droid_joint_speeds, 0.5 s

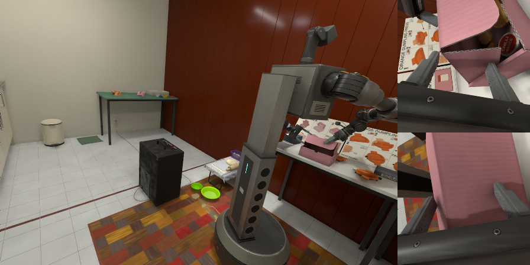R joints 77 9 -98 73 -64 26 46, 461 16 150, -43 43 -79, 88 41 -25, 92. L joints 38 49 -114 124 51 -26 -53, 407 141 135, 73 -58 -36, -34 15 -93, 74. Torso joints 851. Base. Camera -814 -879 514, 29 90 -31, 96 -26 12

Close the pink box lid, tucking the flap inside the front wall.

[-0.05, 0.09, 0.03, 0.17, 0.12, -0.22, -0.01, 0.37, -0.06, 0.25, -0.07, 0.00, 0.12, 0.23, 0.12, 0.73, 0.000, 0.000, 0.000, 0.000]
